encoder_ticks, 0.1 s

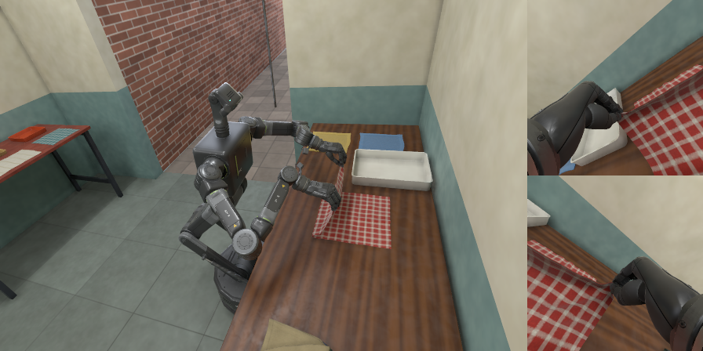R joints 64 41 -56 125 20 -89 63, 529 -145 192, 42 0 -91, 91 0 42, 0, tips 18 52 119, 16 60 126, 4 52 123, -12 50 122, -28 53 109. L joints 67 42 -60 125 21 -88 66, 529 141 192, 42 0 -91, -91 0 -42, 0, tips 14 -44 124, 22 -51 126, 4 -49 126, -13 -47 122, -27 -49 110. Torso joints 254. Base. Camera 625 -1017 986, -32 75 -58, 94 31 -13
2778,2512,1411,3472,2270,1035,2763,0,18,52,119,16,60,126,4,52,123,-12,50,122,-28,53,109,2815,2524,1366,3472,2283,1047,2795,0,14,-44,124,22,-51,126,4,-49,126,-13,-47,122,-27,-49,110,254,0,0,2048

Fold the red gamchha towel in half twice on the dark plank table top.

2779,2513,1412,3478,2271,1031,2764,0,19,71,108,20,38,117,5,47,121,-12,51,122,-28,53,109,2816,2525,1366,3477,2283,1043,2796,0,19,-78,105,18,-29,115,5,-39,120,-13,-47,122,-28,-50,110,254,47,0,2049
